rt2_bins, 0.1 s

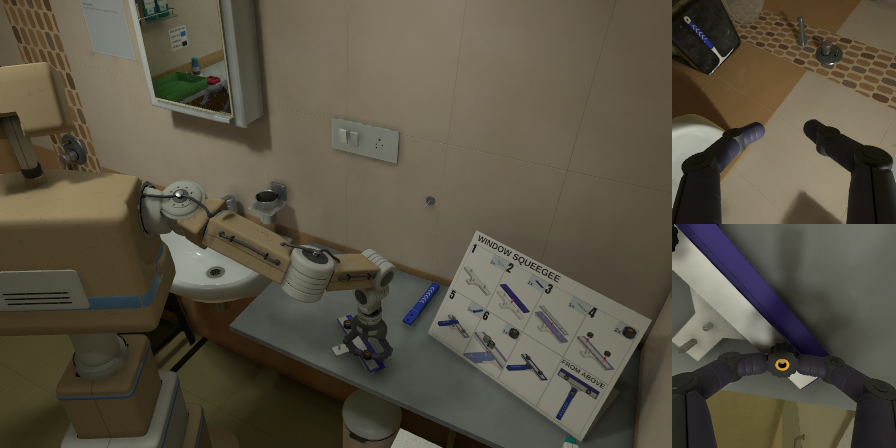R 11 -676 19, 0 0 -100, -37 -93 0, 20, tips 0 -20 129, 0 17 129. L 452 286 271, 86 9 -51, 42 46 78, 35, tips 0 26 146, 0 -25 146. Base. Camera -891 -566 1076, 82 -3 -57, -4 -100 -1

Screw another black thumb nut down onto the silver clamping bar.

0 128 128 129 128 128 130 245 128 127 128 128 129 129 128 128 128 128 128 128 184 128 128 128 128 128 128 128 128 128
